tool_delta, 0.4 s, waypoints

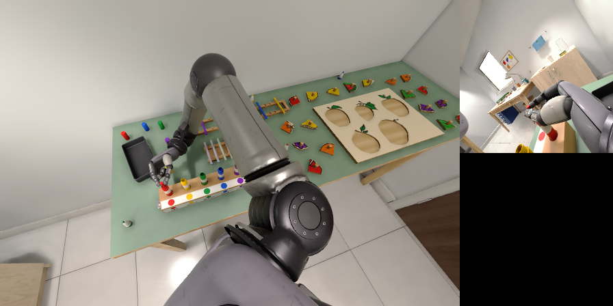R -190 462 190, 27 -2 -96, -96 -3 -27, 0, tips 13 30 105, 14 47 106, 6 37 58, -8 35 52. Base. Head -48 58. Camera 578, 0 85 52, 100 0 0

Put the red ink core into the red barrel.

R491500500500500500501t501504499i501496499m500500500r500500500 B500500500 E500500
